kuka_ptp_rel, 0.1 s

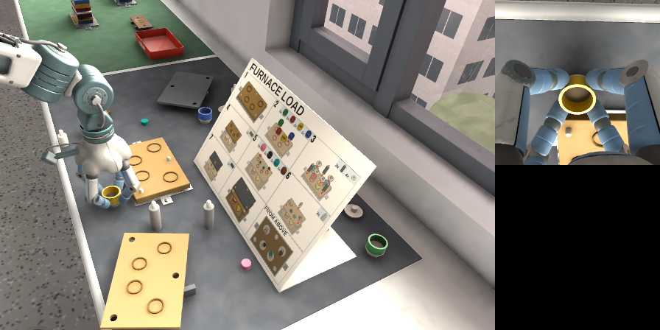R joints 3 -21 10 119 0 51 -41, 533 96 32, 0 0 -100, 50 87 0, 34, tips 0 -26 157, 26 0 157, 0 27 157, -27 0 157. Torso joints 585. Base. Camera 629 -581 667, 23 73 -64, 97 -25 6

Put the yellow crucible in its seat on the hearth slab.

PTP_REL {A1 -0.06, A2 0.08, A3 -0.53, A4 -0.66, A5 0.00, A6 1.18, A7 -0.03}
GRIP(18.9)
